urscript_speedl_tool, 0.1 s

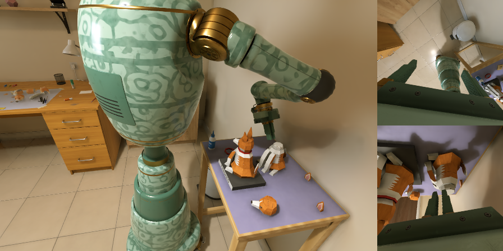R 379 452 645, 23 83 -51, 89 3 46, 10. L -73 242 1144, 0 100 0, 81 0 -58, 110. Base. Camera 606, 1 53 85, 100 -3 0

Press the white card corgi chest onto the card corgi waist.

speedl(in_tool([-0.104, 0.058, 0.018, -0.04, 0.46, 0.00]), a=5) # right
rq_move(236) # right
speedl(in_tool([0.000, 0.000, 0.000, 0.00, 0.00, 0.00]), a=5) # left
rq_move(0) # left
set_base([0.000, 0.000, 0.00])
